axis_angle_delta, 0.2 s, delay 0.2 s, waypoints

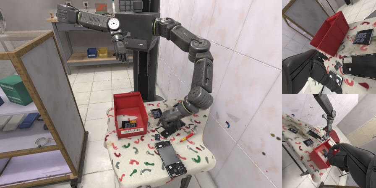R 366 50 826, -1 -3 -100, 70 71 -3, 0, tips 28 65 80, 24 92 102, 4 34 54, -8 31 49, -18 32 46. L 569 380 648, 7 1 -100, -17 98 0, 60, tips 12 10 103, 13 -89 104, 5 -37 62, -8 -34 56, -18 -33 50. Camera 1027 434 1127, -76 -32 -56, -39 92 0

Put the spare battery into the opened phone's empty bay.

right position: 0.0 0.0 0.0; rotation: 0.31 -0.76 0.57 0.5; thumb: 0.0 0.0 0.0; index: 0.0 0.0 0.0; middle: 0.0 0.0 0.1; ring: 0.0 0.0 0.0; little: 0.0 0.0 0.0
left position: -5.7 -2.3 -0.5; rotation: 0.01 0.12 -0.99 21.4; gripper: 6.0; thumb: 0.0 0.0 0.1; index: 0.1 0.0 0.0; middle: 0.0 0.0 0.1; ring: 0.0 0.0 0.0; little: 0.0 0.0 0.0
